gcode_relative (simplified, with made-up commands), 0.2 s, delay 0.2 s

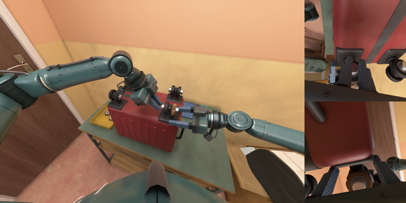R 399 -78 273, 31 92 -23, -95 32 -1, 68. L 421 -11 309, 8 -54 -84, 92 -30 27, 12. Base. Head 2 41. Camera 113 3 592, 76 3 -65, 3 -100 0

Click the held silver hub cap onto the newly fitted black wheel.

T1 G91 G1 X1.0 Y5.3 Z-0.1 A0.0 B0.0 C0.0 S57.8
T2 G91 G1 X-2.0 Y-5.8 Z-0.6
